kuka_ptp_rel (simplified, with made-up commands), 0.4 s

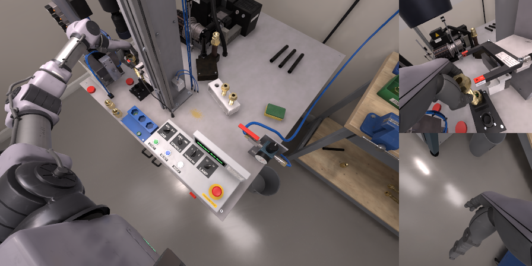R joints -29 11 63 0 -40 0, 7 -414 589, -67 -19 -71, 73 -5 -68, 96, tips 15 -12 123, 26 106 124, 5 106 125, -16 106 122, -40 102 103. L joints 12 67 67 92 -62 -23, 464 664 1028, 2 -26 -97, -100 0 -2, 15, tips 15 -30 124, 22 -61 125, 5 -61 125, -12 -43 55, -28 -40 51. Torso joints 547. Base. Head 40 68. Camera 204 36 1635, 29 24 -93, 64 -77 0

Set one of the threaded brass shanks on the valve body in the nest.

L: PTP_REL {A1 0.60, A2 -0.98, A3 1.67, A4 -3.10, A5 0.47, A6 1.80}
L: GRIP(0.5)
